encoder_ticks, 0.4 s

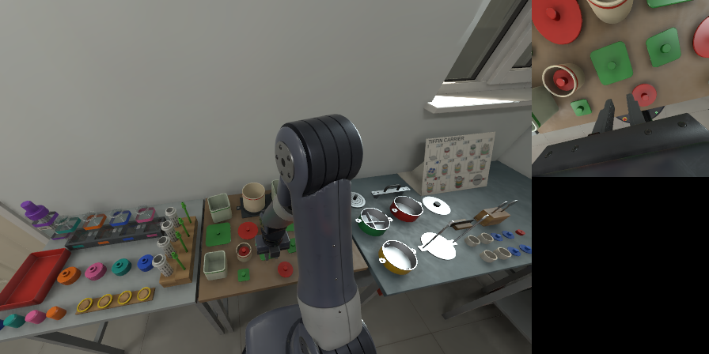R joints -12 33 121 1 26 9, 347 65 77, 0 1 -100, 4 -100 -1, 25. Torso joints 536. Base. Camera 23 140 769, 73 -12 -67, -16 -99 0
1909,2419,3423,2061,2349,2152,25,536,0,0,2048

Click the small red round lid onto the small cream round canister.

2011,2460,3492,2058,2242,2064,25,536,0,0,2048
